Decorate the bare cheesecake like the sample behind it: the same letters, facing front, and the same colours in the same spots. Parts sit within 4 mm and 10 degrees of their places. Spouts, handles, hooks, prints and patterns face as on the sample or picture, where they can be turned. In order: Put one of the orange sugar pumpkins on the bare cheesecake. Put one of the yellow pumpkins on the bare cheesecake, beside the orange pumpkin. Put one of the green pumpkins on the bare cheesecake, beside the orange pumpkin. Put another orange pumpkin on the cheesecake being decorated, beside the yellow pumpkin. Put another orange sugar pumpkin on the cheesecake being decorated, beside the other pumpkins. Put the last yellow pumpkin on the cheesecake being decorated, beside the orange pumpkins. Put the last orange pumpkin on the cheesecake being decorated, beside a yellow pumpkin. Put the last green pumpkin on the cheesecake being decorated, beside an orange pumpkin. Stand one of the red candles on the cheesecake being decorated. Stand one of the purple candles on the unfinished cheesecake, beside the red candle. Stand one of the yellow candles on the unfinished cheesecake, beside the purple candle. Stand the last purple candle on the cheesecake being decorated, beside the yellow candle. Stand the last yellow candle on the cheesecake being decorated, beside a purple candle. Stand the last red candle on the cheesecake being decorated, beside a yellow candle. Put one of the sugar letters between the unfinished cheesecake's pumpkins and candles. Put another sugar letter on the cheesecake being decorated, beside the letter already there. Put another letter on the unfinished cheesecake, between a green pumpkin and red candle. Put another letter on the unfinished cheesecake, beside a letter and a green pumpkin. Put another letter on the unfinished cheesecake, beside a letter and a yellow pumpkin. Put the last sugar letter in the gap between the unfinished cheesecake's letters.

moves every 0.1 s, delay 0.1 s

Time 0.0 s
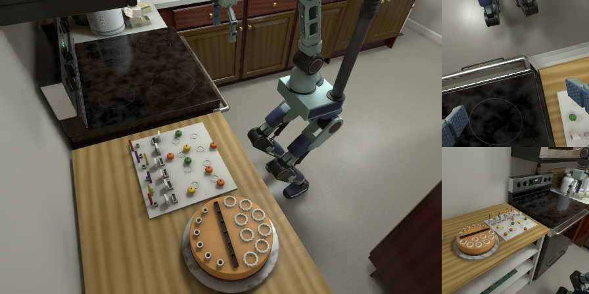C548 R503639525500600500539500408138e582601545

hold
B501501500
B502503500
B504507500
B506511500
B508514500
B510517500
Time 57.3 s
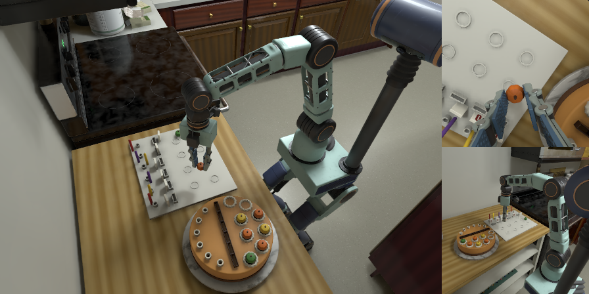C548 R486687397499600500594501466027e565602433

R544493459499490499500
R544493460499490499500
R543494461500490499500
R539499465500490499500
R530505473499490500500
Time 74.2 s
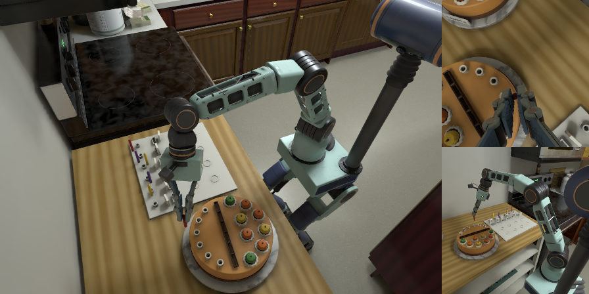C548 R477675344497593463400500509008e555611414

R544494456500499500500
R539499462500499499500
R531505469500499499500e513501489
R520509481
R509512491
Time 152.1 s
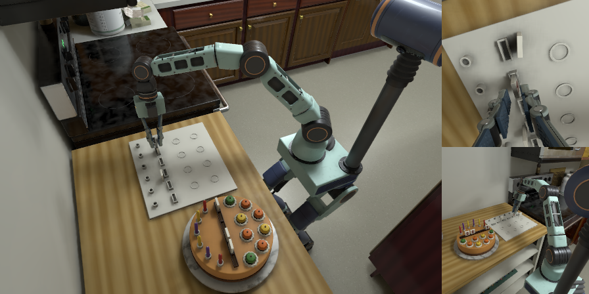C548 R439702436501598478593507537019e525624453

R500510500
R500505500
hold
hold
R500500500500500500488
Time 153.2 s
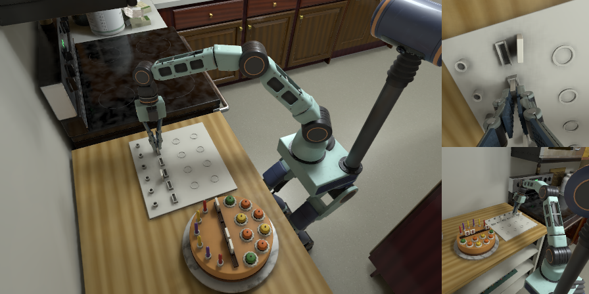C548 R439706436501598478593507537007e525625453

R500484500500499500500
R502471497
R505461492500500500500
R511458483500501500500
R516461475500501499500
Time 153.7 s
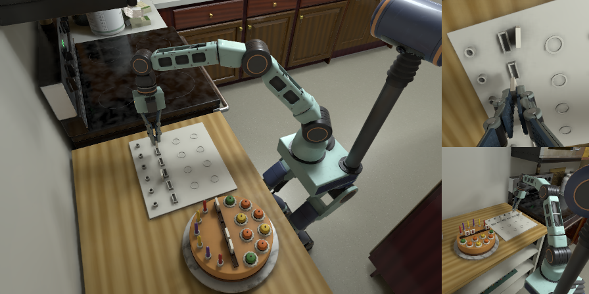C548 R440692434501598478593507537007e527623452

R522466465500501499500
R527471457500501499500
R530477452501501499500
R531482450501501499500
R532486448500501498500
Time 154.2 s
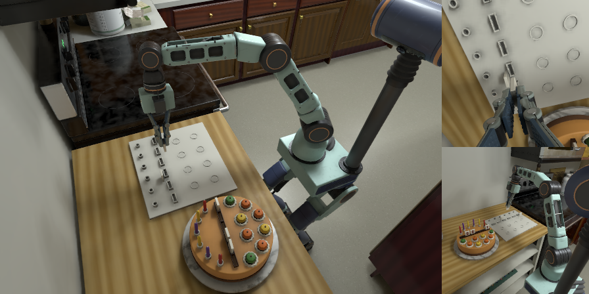C548 R454676412502598479594506535007e537614444

R533489448
R533491448500501499500
R533492448500501499500
R533492447500501499500
R532492448500501499500
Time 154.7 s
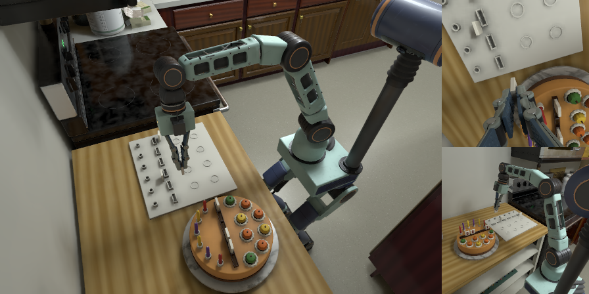C548 R471670384503598479594504533007e548608436

R533492448500501499500
R533492449500501499500
R533492448499501498500
R533493447
R532494448500501499500
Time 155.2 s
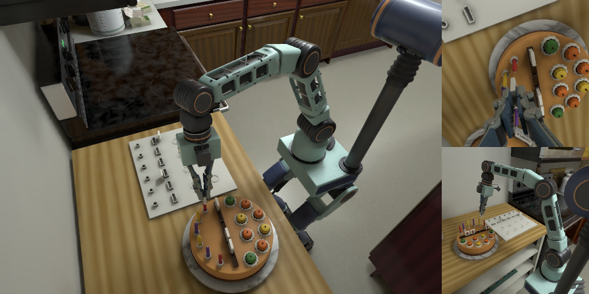C548 R489666355504598479595502531007e552607427

R533496447500501499500
R531504450500501499500
R529511455500501499500
R522519465
R515525476499501499500
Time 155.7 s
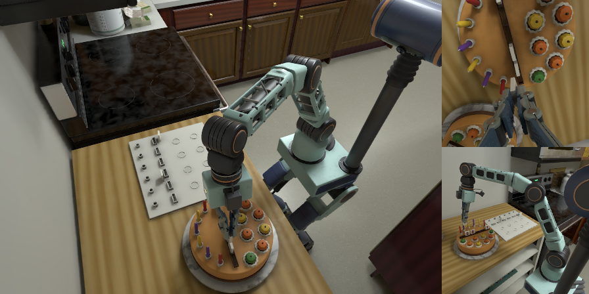C548 R506668328505598481596501529007e552612414

R508524488
R503517496
R500507500
R499502500
R500500500
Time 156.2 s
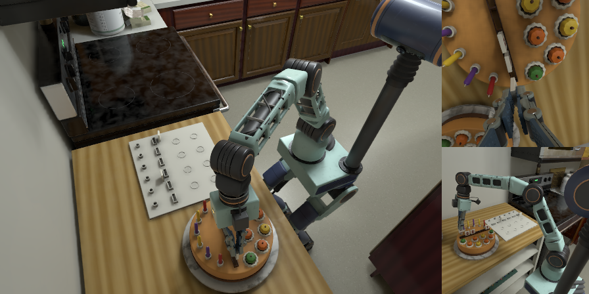C548 R509677324506598480596500529007e552613412

hold
R500500500
R499505500500501500500
R499511500
R499513500
R500513500
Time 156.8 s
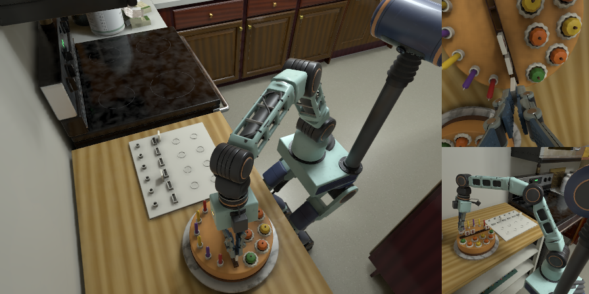C548 R508680324505598480596500528007e552613412

R500512500
R500512500
R500510500
R500508500
R500507500
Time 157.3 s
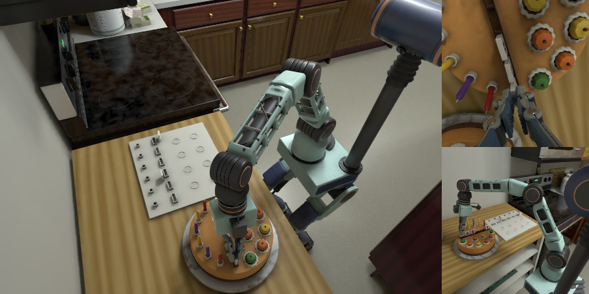C548 R508686324506598480596500528007e552613412

R500507500
R500507500
R500506500
R500504500
hold
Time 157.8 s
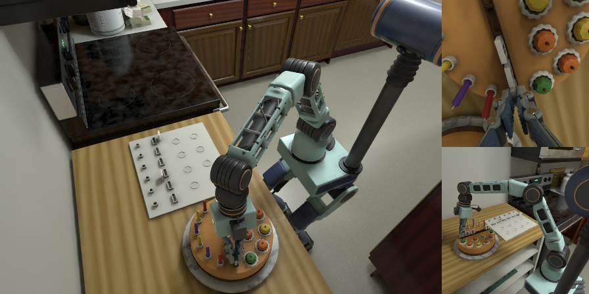C548 R508689324505598479596501528007e552613412

R500503500
hold
R500500500500500500500
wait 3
R500500499500500500507
hold
hold
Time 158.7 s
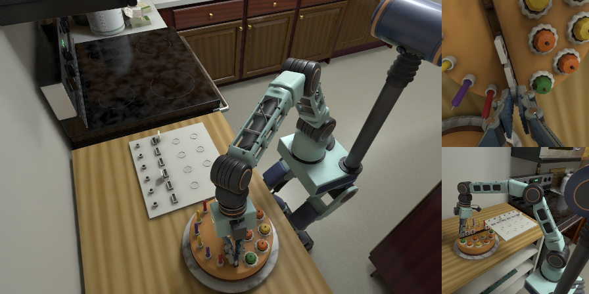C548 R508689324505598479596501528013e552613412

hold
hold
R500495501501500500500
R500487501
R498475503501500500500
R495464508501500500500
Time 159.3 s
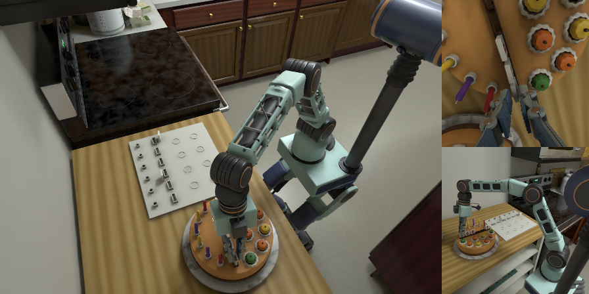C548 R508685324505598480596500528014e552613412

R484465521502500500500
R473474535503499501514
R464487545503499501500
R461496550503500501500
R460501552503500500500
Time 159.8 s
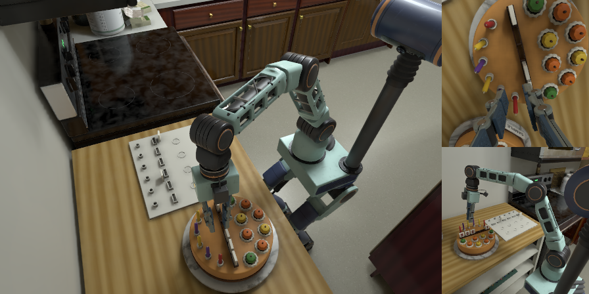C548 R496671341504599484596501529028e551611417

R460502552503500501500
R460503552504500501500
R460504553504500501500
R459506552503499501500
R460507552503499501500
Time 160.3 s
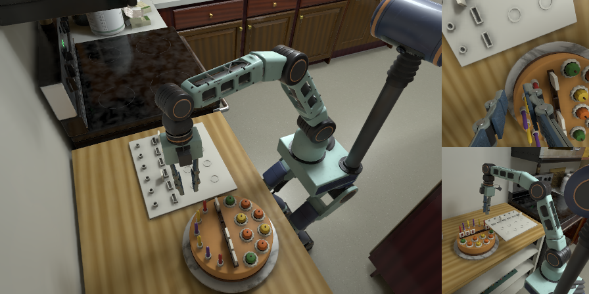C548 R474673369503599490596500529028e545612425

R460511551504500502500
R462516549504500502500
R465523546503500501500
R469529541503500501500
R477534529503500502500
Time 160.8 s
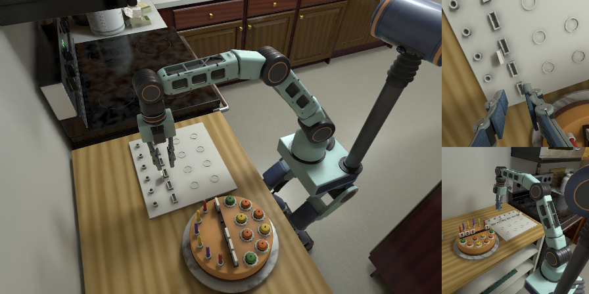C548 R454682396502600495596499529028e535617432

R484538520504500502500
R491532511
R496522504502500501500
R500510501
hold
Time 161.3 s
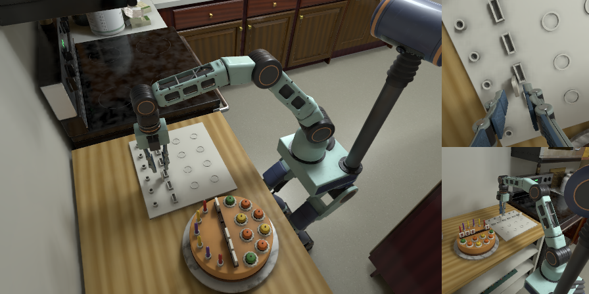C548 R448697404500600500595500530028e530620434

R500500500
hold
R500500500500500500491
R500503499
R500508499
R500513499
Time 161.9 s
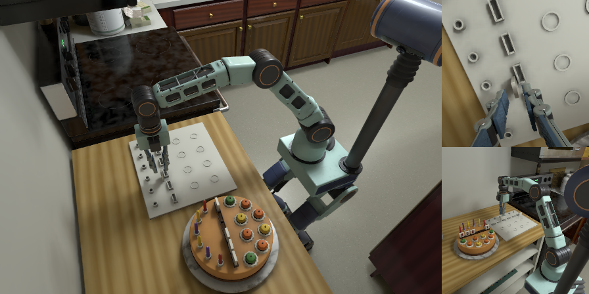C548 R448698404500600500595500530020e530620434

R500516500
R499514500
R500511501
R500506500
hold
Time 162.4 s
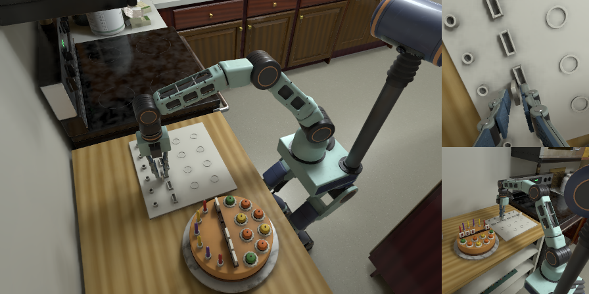C548 R448705404500600500595500530019e529621434

hold
R500500500500500500488
hold
hold
hold
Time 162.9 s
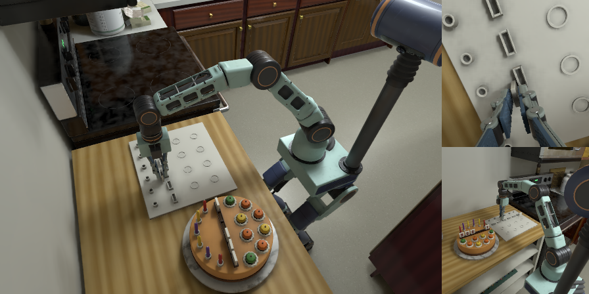C548 R448706404500600500595500530007e529621434

hold
R500500500500500500497
hold
hold
R500493500
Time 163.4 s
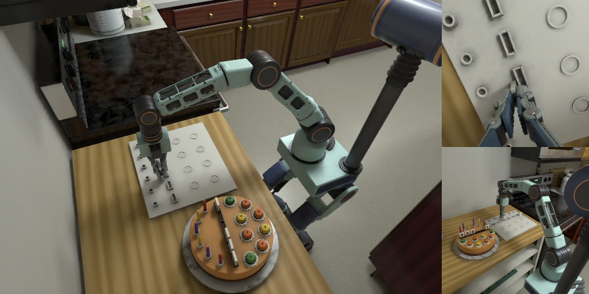C548 R448706404500600500595500530006e529621434

R501484500500502500500
R502472498500509500500
R504465496500517500500
R508463492500527500500
R513464487500535499500
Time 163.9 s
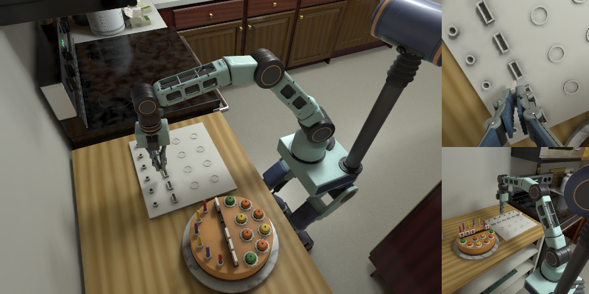C548 R449693403500600500599500511006e531620433

R517469482501537499500
R520472479501538499500
R523476477500538499500
R524480476500538500500
R525484474500537500500
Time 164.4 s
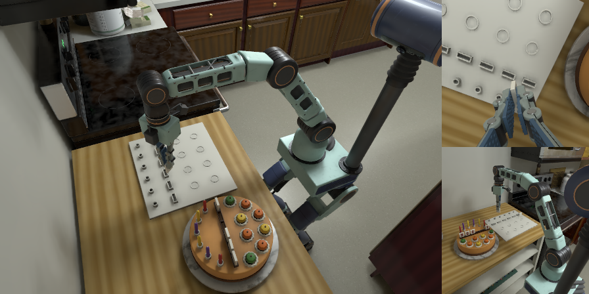C548 R459677392500600500583500444006e539615427

R527485473500538499500
R528488472500538499500
R528490471500539499500
R527491472500538499500
R528491472500538499500
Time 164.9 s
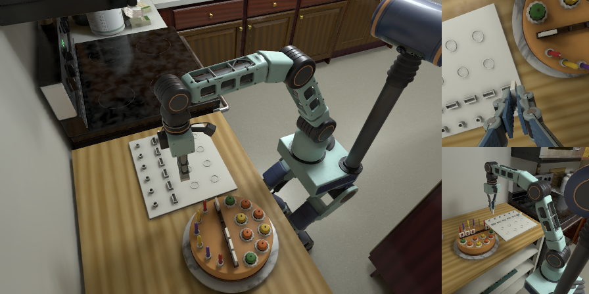C548 R474670377500600500526500403006e548611421

R529492471500538500500
R528492471500538500500
R528494471500538499500
R527498471500538499500
R528502471500539499500
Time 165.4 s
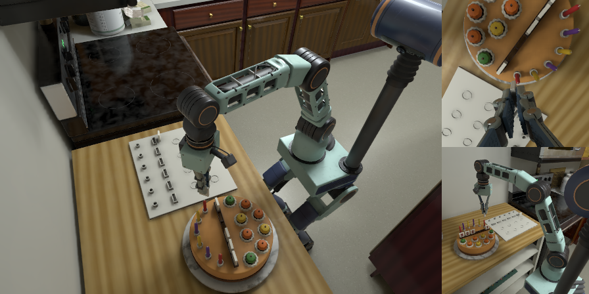C548 R489666361500600500457500410006e556609416

R528507472500538500500
R524517476500538500500
R517523482500537500500
R509522490500530499500
R503515497500521500500
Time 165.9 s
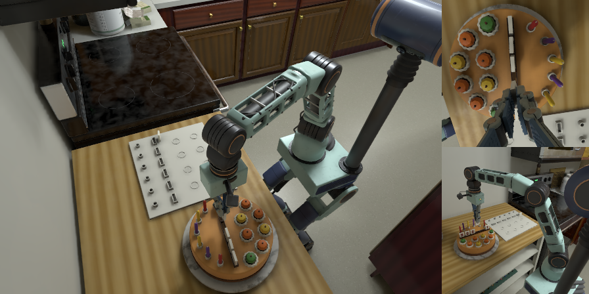C548 R501674348500600500409500458006e563609411

R501508500499511500500
hold
R500500500500500500500
hold
R500501500
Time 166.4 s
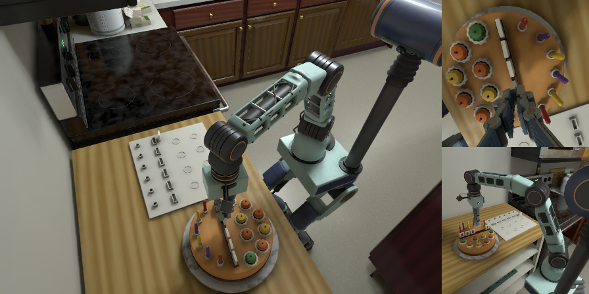C548 R502677348500600500404500472006e564609410

R500505501
R500510501
R500512501
R500512501
R500513500
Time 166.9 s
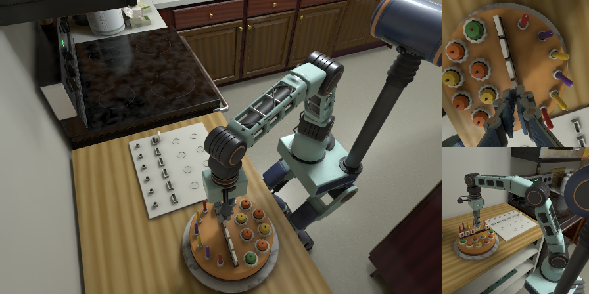C548 R502681348500600500404500471006e564609410

R500513500
R500510500
R500507500
R500506500
R500507500
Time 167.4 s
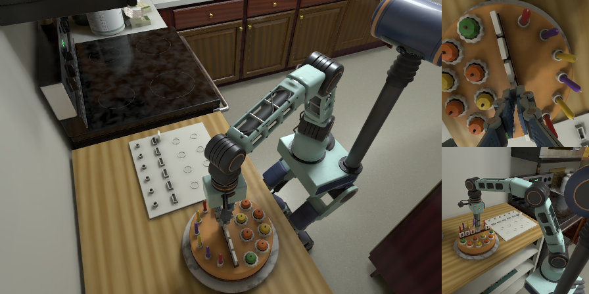C548 R502687348500600500404500471006e564609410

R500507500
R500507500
hold
hold
R500500500
hold
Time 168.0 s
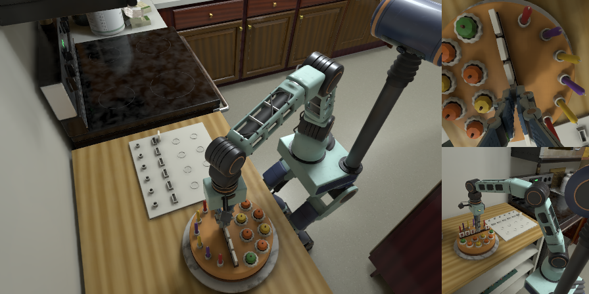C548 R502689348500600500404500471006e563609410

hold
hold
R500500500500500500507
hold
hold
hold
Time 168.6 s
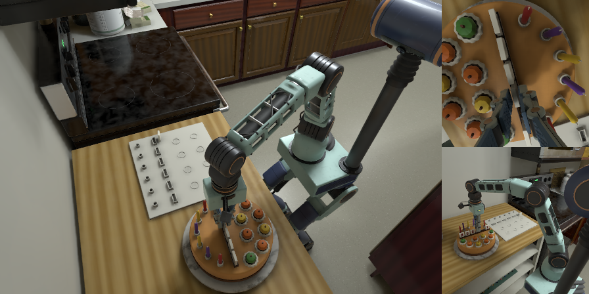C548 R502689348500600500404500471014e563609410

hold
R500495500
R500488500500501500515
R498475504
R495465509
R487466522500501500500
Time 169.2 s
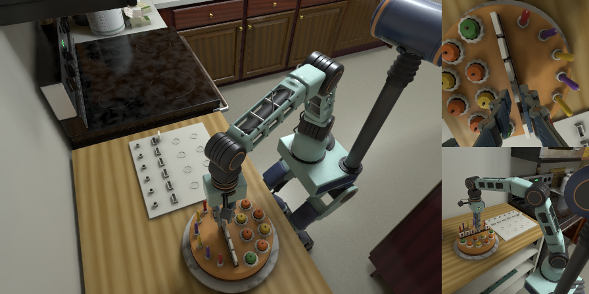C548 R501683349500600500404500472022e564609411

R478477535500502500500
R470488547
R467498553500501500500
R466507555500502500500
R465510556500502500500
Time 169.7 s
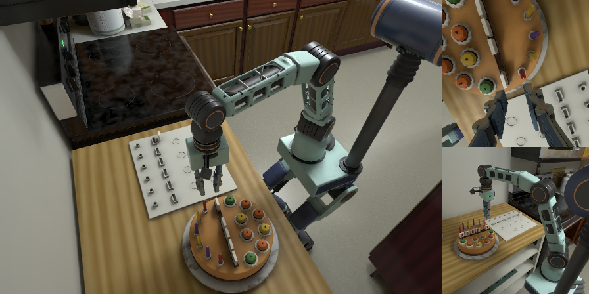C548 R489672369500600500403500474029e562606418

R465511556501502500500
R466511555501502500500
R466512555
R466511554500502501500
R465512556
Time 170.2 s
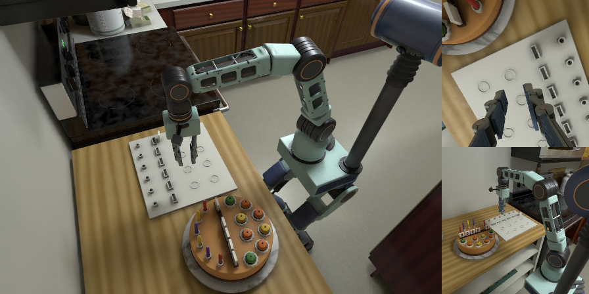C548 R471678399501600500403501478029e555607425

R465511556501502501500
R465511555
R465512555500502500500
R465513556500502500500
R467514554501502501500
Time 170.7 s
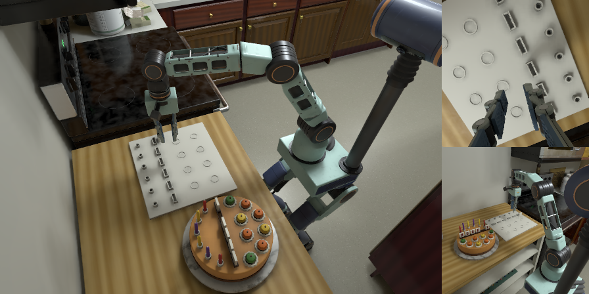C548 R452684430501600500402501481029e539614431

R471519547501502501500
R477524537500502501500
R486523522
R494518509
R499510501
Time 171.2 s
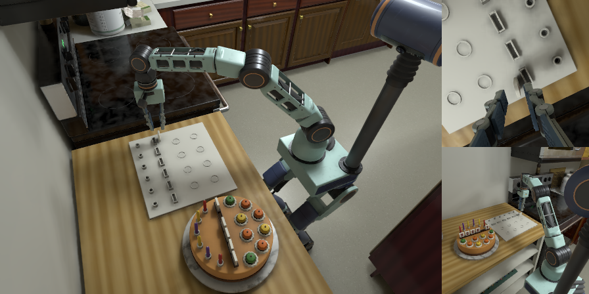C548 R439695452501600499401501484029e525624439

R500503500
R500500500
hold
R500500500500501500490
R500503501
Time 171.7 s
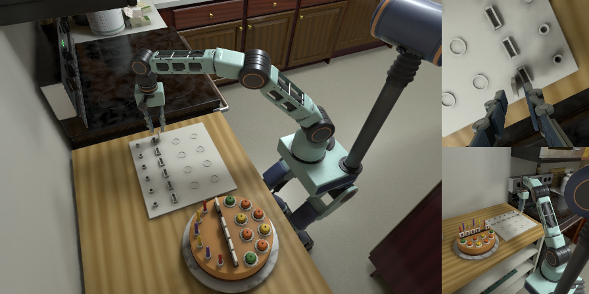C548 R438698453500600500401500484029e525624439

R501508501500501500500
R501513500
R500515500500501500500
R500514500
R499511500
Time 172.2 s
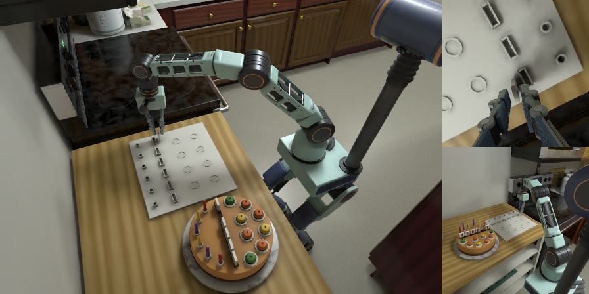C548 R439702453500600500401500486019e525625438

R500506500
hold
hold
R500500500500500500488
hold
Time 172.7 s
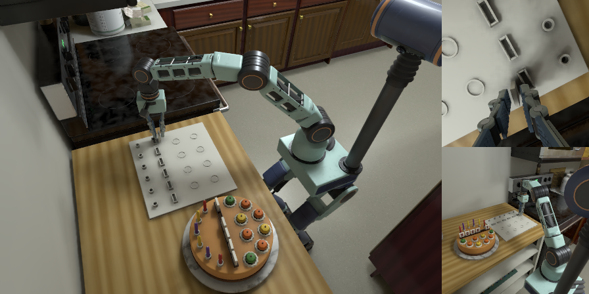C548 R439705453500600500401500486019e524625438

R500500500
hold
hold
hold
R500492500
R500483499500499500500
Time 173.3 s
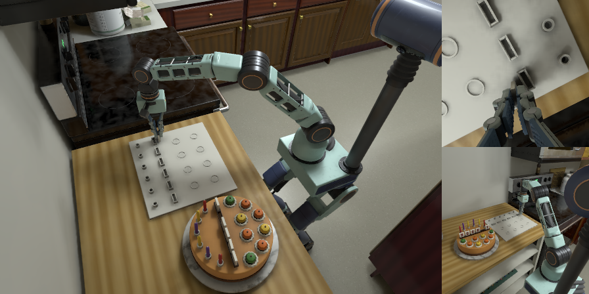C548 R439705453500600500401500486007e524625438

R503471495500492500500
R507463489500483500500
R514463480500474500500
R519468471500467500500
R522476464500464500500
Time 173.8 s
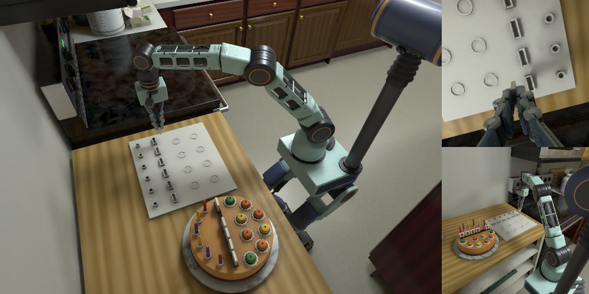C548 R443688446500600500410500457007e529621438

R524481462500464500500
R526485460500464500500
R526489460500464500500
R526491459500464500500
R526491459500464500500
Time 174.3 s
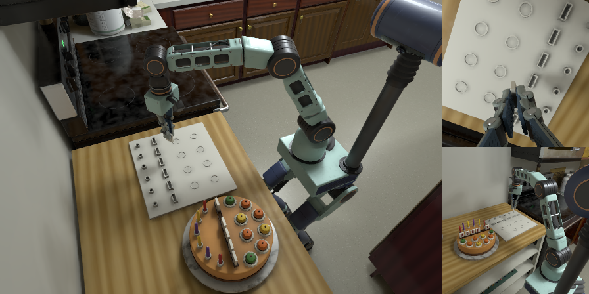C548 R456680425499600500458500409007e543611434

R526491460500465499500
R526491460500464499500
R526492458500464499500
R526491460500465500500
R526492459499464500500
